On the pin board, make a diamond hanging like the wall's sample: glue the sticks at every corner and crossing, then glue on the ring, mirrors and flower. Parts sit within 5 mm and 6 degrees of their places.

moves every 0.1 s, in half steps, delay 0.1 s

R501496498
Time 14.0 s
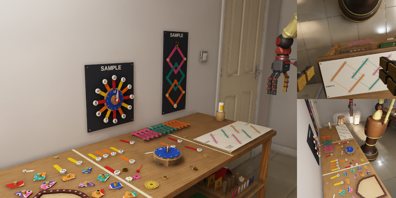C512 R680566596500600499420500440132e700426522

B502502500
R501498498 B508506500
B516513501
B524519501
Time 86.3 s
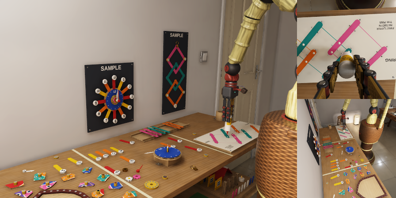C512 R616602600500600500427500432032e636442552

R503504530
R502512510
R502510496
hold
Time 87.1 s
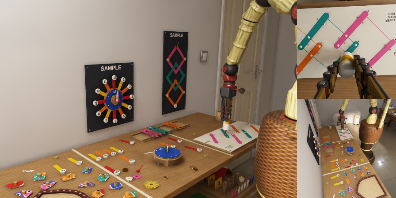C512 R616603607500600500427500432032e636445555

R502498571
R504498589
R503498582
R503498560
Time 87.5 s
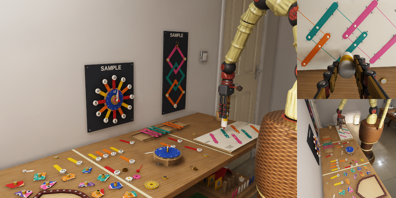C512 R616602620500600499427499432032e637448562

R503502529
R501508507
R500510496
R499502497503500499500
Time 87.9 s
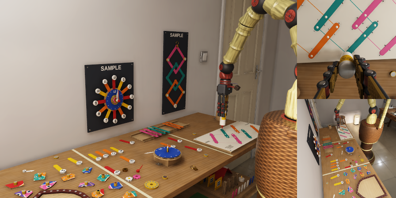C512 R617604628500600499427499432032e637452567

R499488497
R497480496
R487482487
R474492471
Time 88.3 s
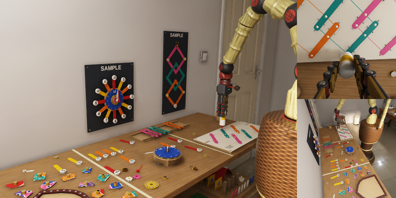C512 R616603628500600500427500432032e637451566

R451496451
R434496435
R425494426
R427496427
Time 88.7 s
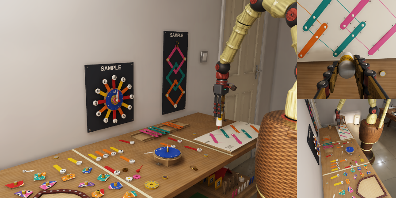C512 R608602620500600500427501432032e632449561

R442496442499500502500
R462498460
R482504482
R496512494
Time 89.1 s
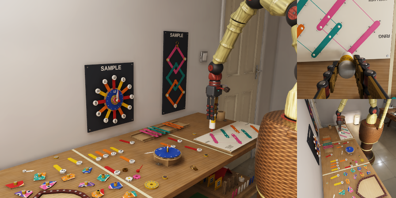C512 R595602608501600500427501432032e625447555

R503512499
hold
R503488499
R502478496
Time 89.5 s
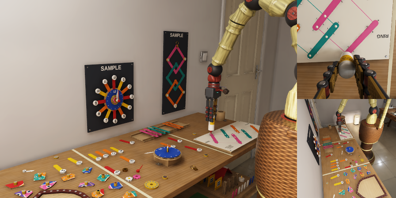C512 R594605608500600500427500432032e624449556

R501480498
hold
hold
hold
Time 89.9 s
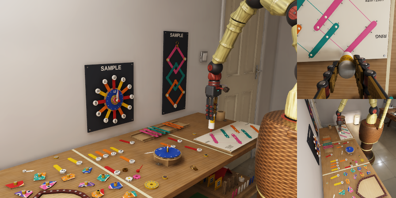C512 R595602607500600500427500432032e625447555

hold
hold
R501496480
R501496458
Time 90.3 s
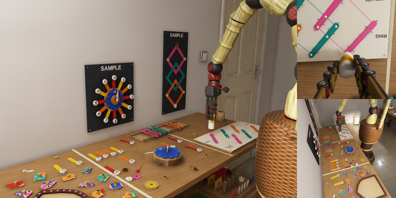C512 R594602608500600500427500432032e625447555

R499496426
R500496402
R500496388
R500496390
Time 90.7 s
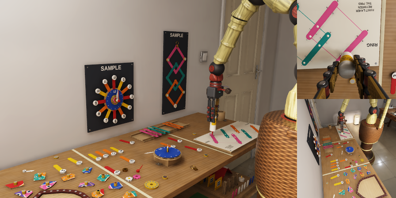C512 R594602592500600500427500432032e625442545

R499496414
R500500442
R502506474
R502512492
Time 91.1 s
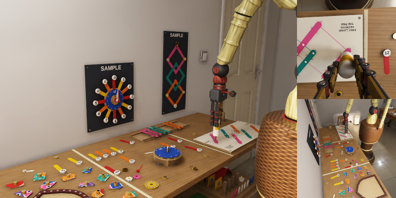C512 R594602576500600501427501432032e624440539

R503510499
hold
R503488499
R505480498
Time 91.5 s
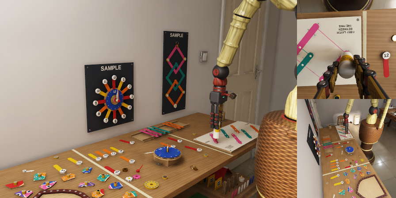C512 R594605576500600500427500432032e623441539

R521482499
R543490499
R575496498
R598498498
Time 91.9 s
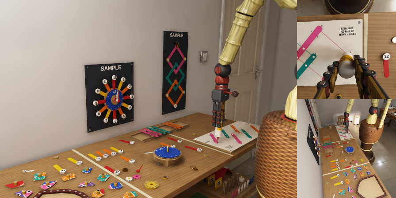C512 R597602575500600500427500432032e626439538

R612498496
R609496497
R589496498
R562498498
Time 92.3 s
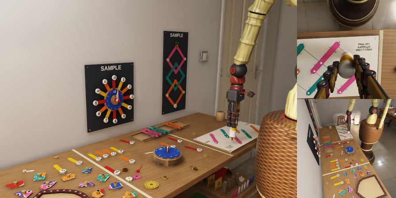C512 R620602575499600500427499432032e639436538

R532506498
R512512499
R500512500
R500502500
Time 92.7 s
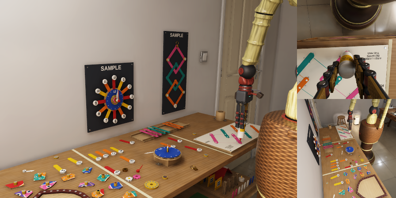C512 R626604575500600500427500432032e640437540

R501488498
R504480500
R515482510
R529492523
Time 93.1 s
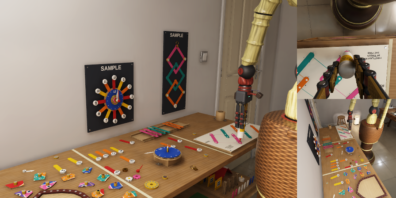C512 R626603575500600500427500432032e641436539

R549496545
R567498563
R577496573
R578498568
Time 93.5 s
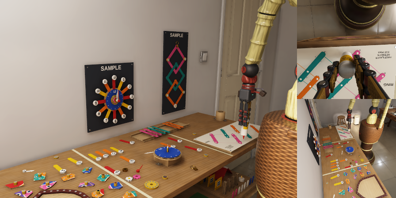C512 R636602585499600500427499432032e648437545

R562498554
R542498537
R520504517
R507510504
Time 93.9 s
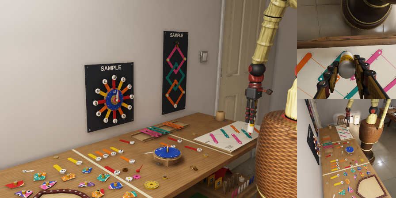C512 R647602594499600499427499432032e653439549

R499510497
hold
R501488498
R503480499
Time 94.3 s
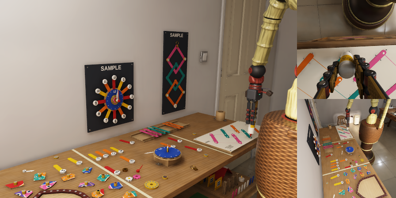C512 R648604595500600500427500432032e653440550

R512482511
R527492522
R549496545
R566498560
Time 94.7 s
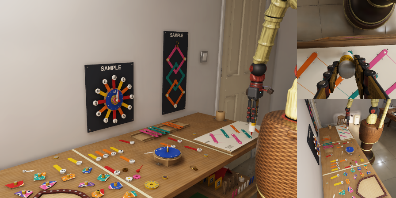C512 R650602597500600500427500432032e655439550

R577496570
R576496567
R561496553
R539498533
